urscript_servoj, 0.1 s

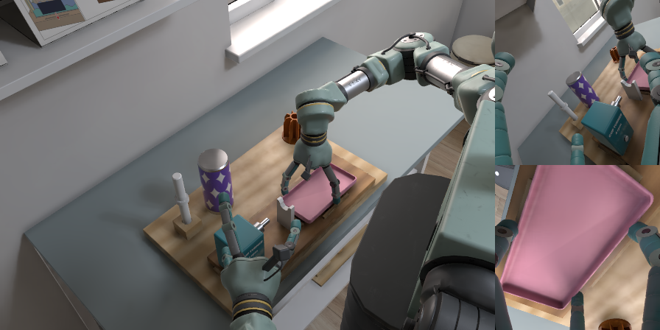R joints 62 54 -80 117 -140 103 -132, 400 -251 71, -3 4 -100, 95 -29 -4, 127, tips 0 -78 146, 61 33 149, -59 34 149. L joints 4 29 -2 144 -123 65 -130, 389 83 302, 50 -87 -7, -87 -49 -5, 142, tips 0 82 147, 71 -41 147, -71 -41 147. Torso joints 422. Base. Camera 125 512 989, 36 -59 -72, -88 -47 -5
servoj([1.0820, 0.9357, -1.3993, 2.0501, -2.4425, 1.7896, -2.3019]) # right
rq_move(27) # right
set_thumb([0.000, -0.078, 0.146]) # right
set_index([0.061, 0.033, 0.149]) # right
set_middle([-0.059, 0.034, 0.149]) # right
servoj([0.0762, 0.5015, -0.0318, 2.5067, -2.1546, 1.1382, -2.2626]) # left
rq_move(0) # left
set_thumb([0.000, 0.082, 0.147]) # left
set_index([0.071, -0.041, 0.147]) # left
set_middle([-0.071, -0.041, 0.147]) # left
set_torso([0.422])
set_base([0.000, 0.000, 0.0000])

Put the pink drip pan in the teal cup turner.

servoj([1.0832, 0.9227, -1.4155, 2.0496, -2.4672, 1.8001, -2.2901]) # right
rq_move(54) # right
set_thumb([0.000, -0.063, 0.150]) # right
set_index([0.059, 0.026, 0.150]) # right
set_middle([-0.059, 0.026, 0.149]) # right
servoj([0.0776, 0.5011, -0.0332, 2.5054, -2.1556, 1.1386, -2.2623]) # left
set_base([0.000, 0.000, -0.0002])
